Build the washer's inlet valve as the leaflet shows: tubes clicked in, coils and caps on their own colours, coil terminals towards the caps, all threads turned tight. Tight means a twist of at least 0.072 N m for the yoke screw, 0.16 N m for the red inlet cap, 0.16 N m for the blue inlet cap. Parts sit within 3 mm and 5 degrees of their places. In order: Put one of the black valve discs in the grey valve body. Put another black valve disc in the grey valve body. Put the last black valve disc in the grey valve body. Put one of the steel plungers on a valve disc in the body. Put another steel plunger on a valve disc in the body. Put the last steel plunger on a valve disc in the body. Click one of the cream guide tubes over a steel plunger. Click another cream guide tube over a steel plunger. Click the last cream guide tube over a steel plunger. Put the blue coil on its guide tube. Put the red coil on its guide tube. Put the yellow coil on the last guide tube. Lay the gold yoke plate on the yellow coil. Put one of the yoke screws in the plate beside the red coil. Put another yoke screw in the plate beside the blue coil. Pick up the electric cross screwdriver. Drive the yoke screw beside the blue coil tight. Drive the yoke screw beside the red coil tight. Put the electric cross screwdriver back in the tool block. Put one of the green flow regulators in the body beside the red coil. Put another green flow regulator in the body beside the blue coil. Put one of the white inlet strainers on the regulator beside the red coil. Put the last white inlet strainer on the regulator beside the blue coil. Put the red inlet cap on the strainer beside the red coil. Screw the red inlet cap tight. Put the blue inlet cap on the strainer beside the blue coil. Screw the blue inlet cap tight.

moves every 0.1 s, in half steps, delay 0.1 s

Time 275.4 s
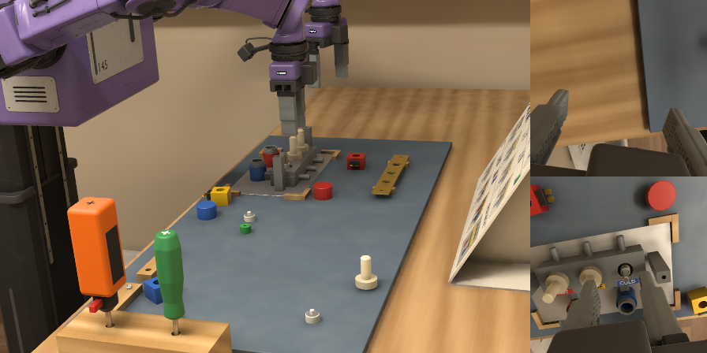C520 R507615617501600500468500405040e457536553 L528613697500600500437500422094e473561760

R508500326e436514398
R510502324499504502500e434518406
R510504324e432516417
R510502324e432522424
R510502324499502502500e436522436
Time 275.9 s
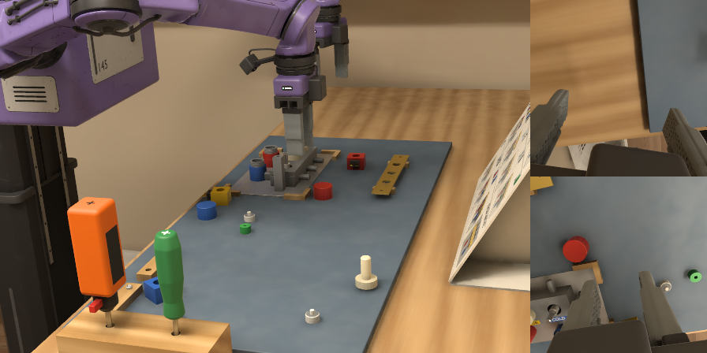C520 R509615579500600500466501406040e441539530 L528613697500600500437500422094e473561760

R508500326e441526444
R510502327499504502500e448522455
R510502327e455524462
R508502326498504499500e463524469
R508500326e474524477
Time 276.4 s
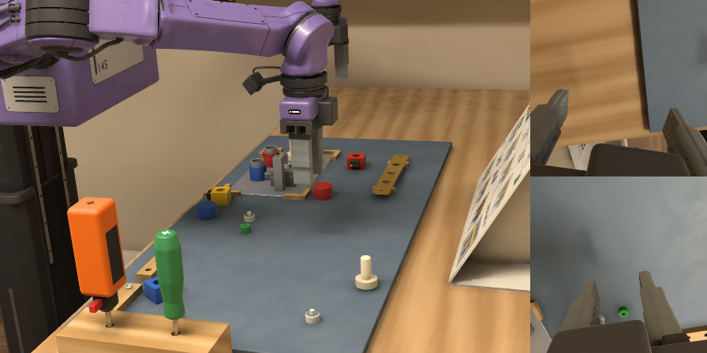C520 R510615545500600501464501407040e430544521 L528613697500600500437500422094e473561760

R509500328e482524484
R508498344498502499500e495518492
R508500368e504518498
R505500402e509512501
R504500434498502499500e506510502
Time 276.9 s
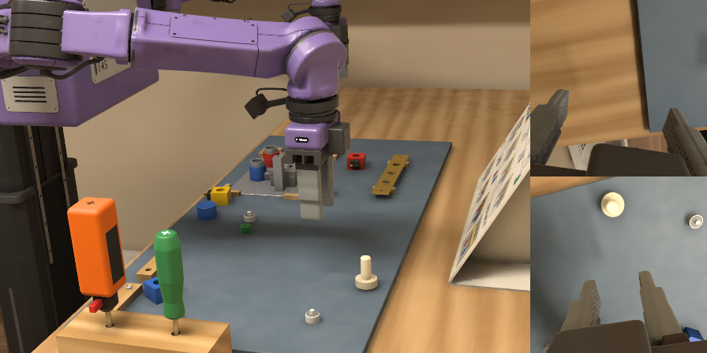C520 R511615513500600501463501407040e429548519 L528613697500600500437500422094e473561760

R502500463e506506502
hold
hold
hold
hold
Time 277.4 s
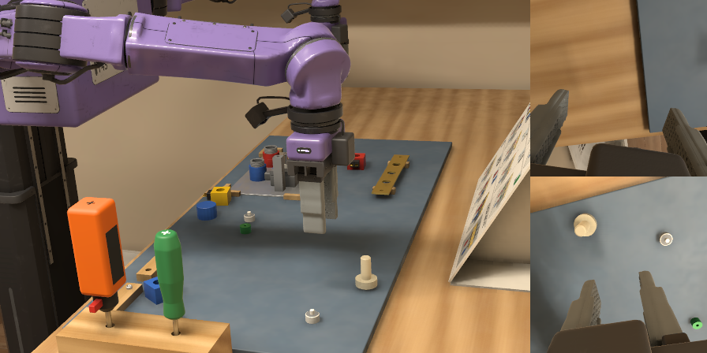C520 R512615507500600500462500407040e429549519 L528613697500600500437500422094e473561760

B502500504
B508500514
B514500524
R506500502 L503502502 B514500523
R506502502 L504504500
hold
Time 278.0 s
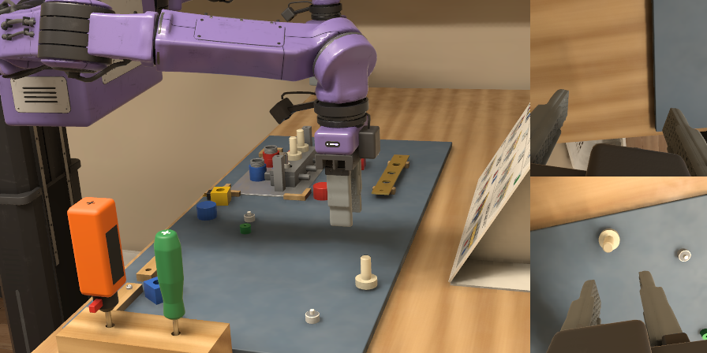C520 R524615512500600500467500406040e441549520 L530613703500600500442500419094e471561762

R491496499500500500500
hold
hold
hold
hold
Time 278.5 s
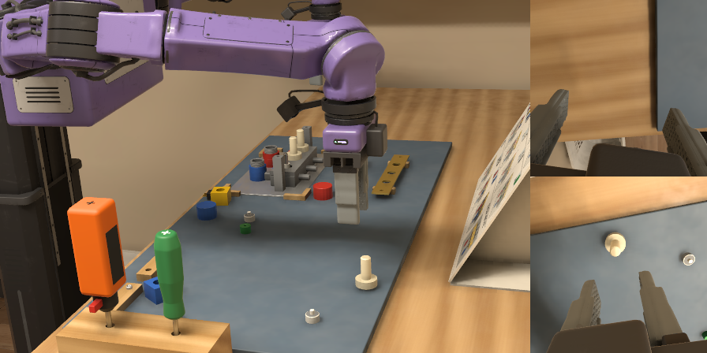C520 R523615512500600500467500406040e440549520 L530613702500600500441500419094e471561762

hold
hold
L500498500
hold
R500500500
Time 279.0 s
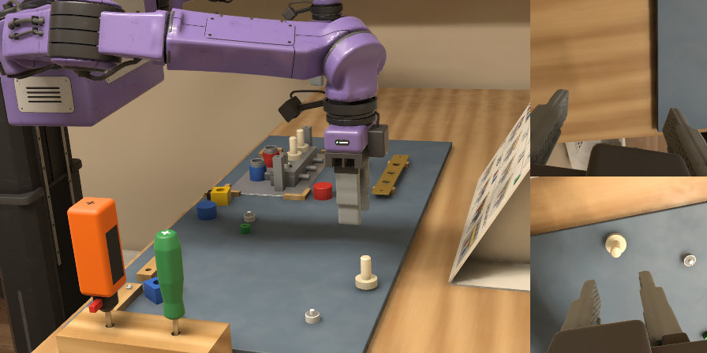C520 R523615512500600500467500406040e440549520 L530613702500600500441500419094e471561762

hold
R498502499
R500512500
R502524501
R502538501
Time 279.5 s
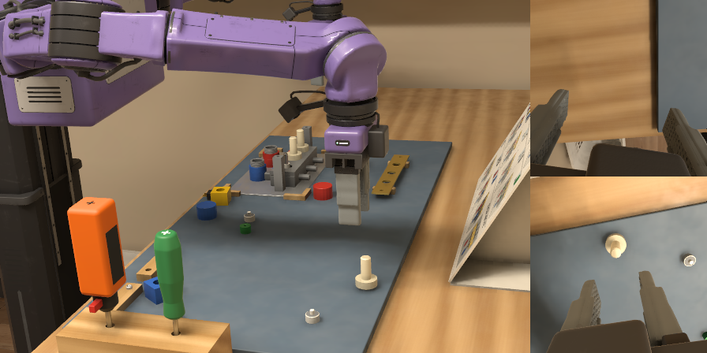C520 R523616512500600500467500406040e441549520 L530613702500600500441500419094e471561762

R502542501
R501538498
R501526498
hold
R500506500
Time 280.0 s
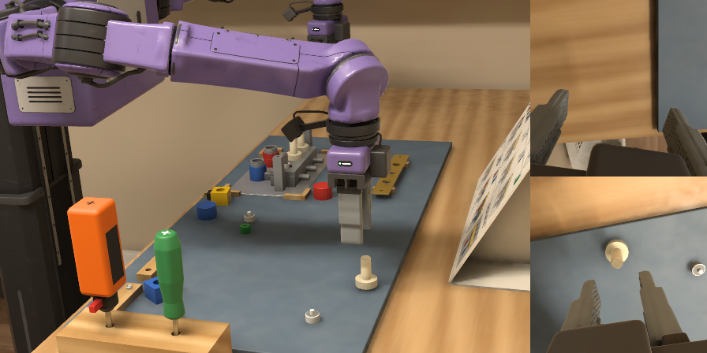C520 R524623512500600500467500406040e442552520 L530613702500600500441500419094e471561762

hold
hold
R506510499
R510522495
R515538495
R515550495
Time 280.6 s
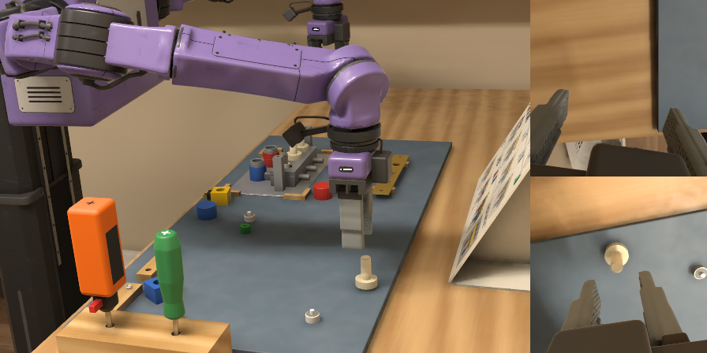C520 R525625511500600500467500406040e443553521 L530613702500600500441500419094e471561762

R509556496
R507556497
R501548498e510528504
R500536500
R500520500
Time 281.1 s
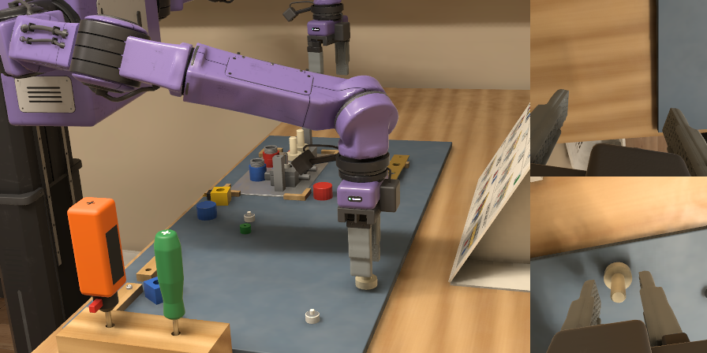C520 R526635511500600500467500405040e446558523 L530613702500600500441500419094e471561762

R500510500501500498460
hold
hold
hold
R500496500
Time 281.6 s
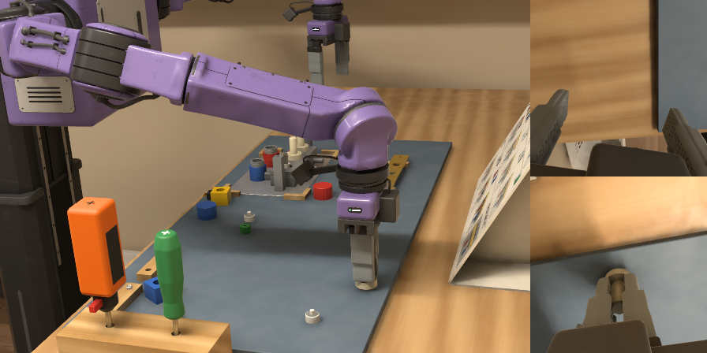C520 R526637511500600500467501406013e446559523 L530613702500600500441500419094e471561762

R500480500
R499456502
R497416517
R492388535
R482386569e472442485
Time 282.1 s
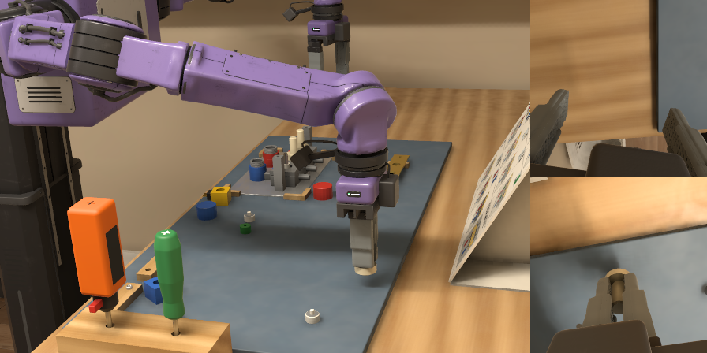C520 R526627513501600500467501406013e444554522 L530613702500600500441500419094e471561762

R474408604e468448487
R466444637e475458491
R462472658e487466499
R459490670501500503500e498472506
R458496675e512474515
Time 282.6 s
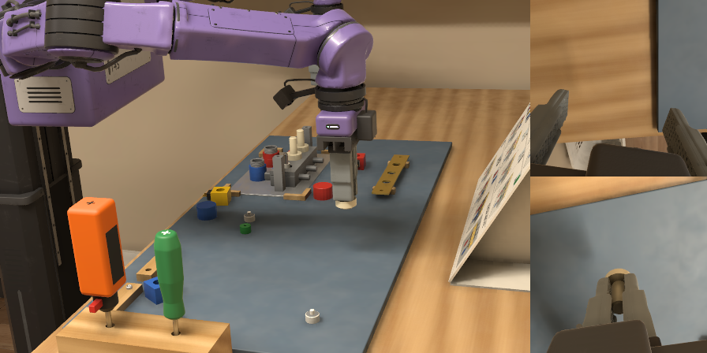C520 R520615538501600500467500406013e439545520 L530613702500600500441500419094e471561762

R457498676e523472524
R457500676e532472532
R456500678e541472540
R457500676e549472550
R457500676e556470561
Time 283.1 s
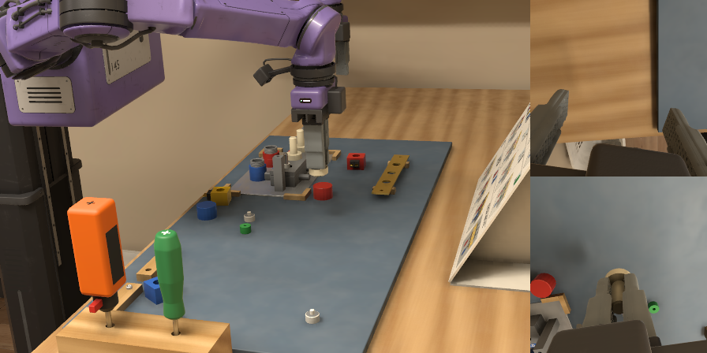C520 R513615572500600499467500406013e446539526 L530613702500600500441500419094e471561762

R457502676e560472573
R457502676e562474582
R458504672e561478591
R460508657e557484590
R467518635e549494583
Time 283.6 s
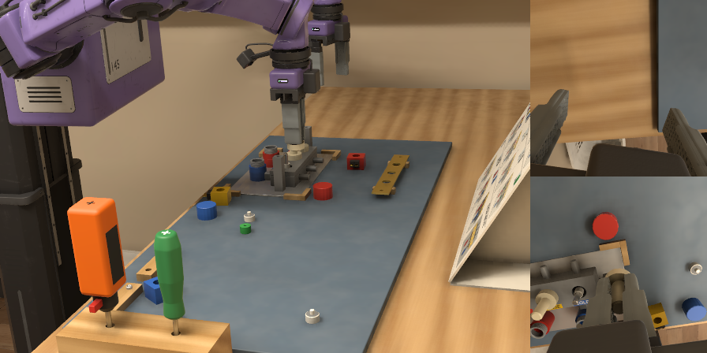C520 R505615607500600499467499406013e458534542 L530613702500600500441500419094e471561762

R475526595
R486528560
R495522527
R498512511
hold
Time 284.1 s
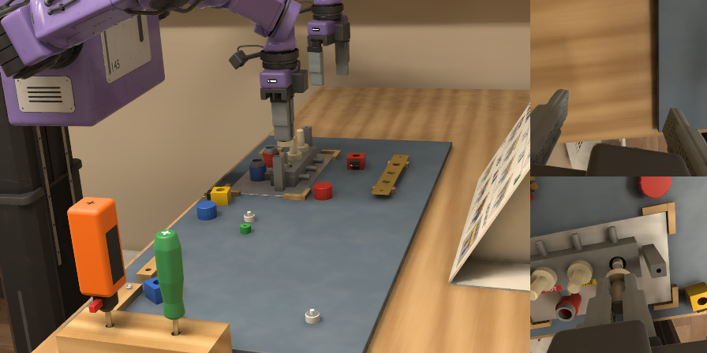C520 R502620619500600500467500406013e463535551 L530613702500600500441500419094e471561762

hold
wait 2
R498506499
R498512499
R497522501
R498528499
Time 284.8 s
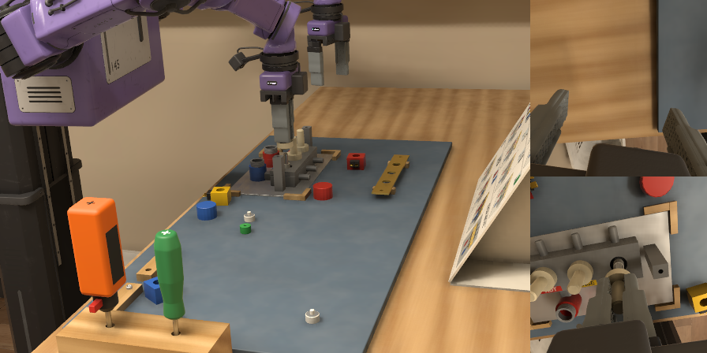C520 R502621620500600500467500406013e464535551 L530613702500600500441500419094e471561762

R500534500
R500538500e510522504
R500536500e509524501
R500532500
R501520498
